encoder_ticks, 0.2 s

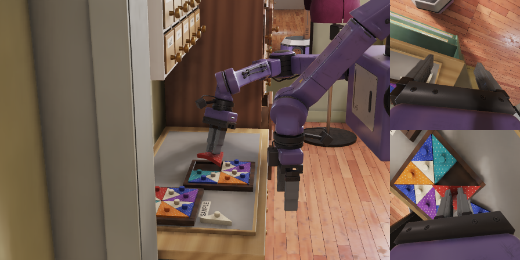R joints 81 50 96 106 -75 -85 -146, 537 -139 80, 22 24 -95, 73 -69 0, 15. L joints 168 17 -6 129 -13 -46 21, 390 310 124, 0 0 -100, 0 100 0, 94. Torso joints 709. Base. Camera 612 1492 666, -1 -95 -31, -100 2 -2
2967,2614,3136,3252,1199,1084,390,15,3959,2245,1976,3511,1905,1523,2291,94,709,0,0,2048

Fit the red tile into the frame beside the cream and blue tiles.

2963,2614,3133,3252,1192,1091,389,13,3959,2245,1976,3511,1904,1524,2291,94,709,0,0,2048
